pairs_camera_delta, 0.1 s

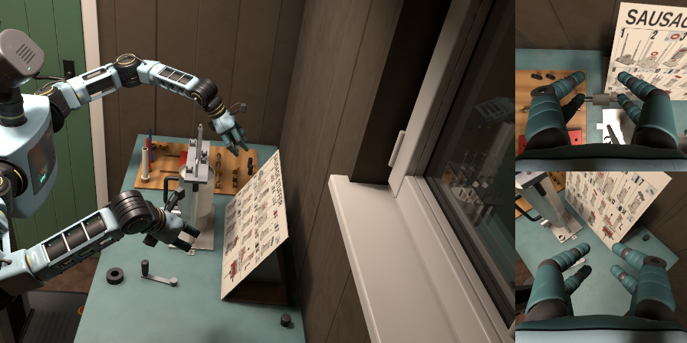R -174 148 1141, 34 30 89, 78 43 -44, 28, tips 19 -22 131, 19 22 131, -19 22 131, -19 -23 131. L -57 -86 1590, 50 73 46, 3 52 -85, 43, tips 19 30 131, 19 -29 131, -19 -32 131, -19 32 131. Base. Camera 1870, 13 -81 -57

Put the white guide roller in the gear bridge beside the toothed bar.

R: position x=+0 y=+0 z=+0 rotation rx=+0.0 ry=+0.0 rz=-0.1 grip=+1 index index_x=+0 index_y=+0 index_z=+0 middle middle_x=+0 middle_y=+1 middle_z=+0 ring ring_x=+0 ring_y=+0 ring_z=+0 | L: position x=-4 y=-25 z=-77 rotation rx=+0.4 ry=+1.0 rz=-1.4 grip=+1 thumb thumb_x=+0 thumb_y=+0 thumb_z=+0 index index_x=+0 index_y=+0 index_z=+0 middle middle_x=+0 middle_y=+11 middle_z=-2 ring ring_x=+0 ring_y=-12 ring_z=-2
